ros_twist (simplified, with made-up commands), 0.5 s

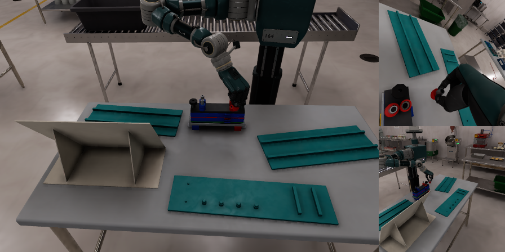R 401 -97 185, 0 -1 -100, 47 88 -1, 1, tips 15 36 124, 16 58 125, 7 45 63, -10 43 56, -22 42 51. Base. Camera 1182 -19 751, -71 -24 -66, -29 96 -4

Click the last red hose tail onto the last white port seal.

twist: {linear: {x: -0.110, y: -0.031, z: -0.029}, angular: {x: 0.00, y: 0.01, z: 0.29}}
gripper: {position: 0.000}
thumb: {thumb_x: 0.000, thumb_y: 0.000, thumb_z: 0.000}
index: {index_x: 0.000, index_y: 0.000, index_z: 0.000}
middle: {middle_x: 0.000, middle_y: 0.000, middle_z: 0.000}
ring: {ring_x: 0.000, ring_y: 0.000, ring_z: 0.000}
little: {little_x: 0.000, little_y: 0.000, little_z: 0.000}
cmd_vel: {linear: {x: 0.000, y: 0.000}, angular: {z: 0.000}}
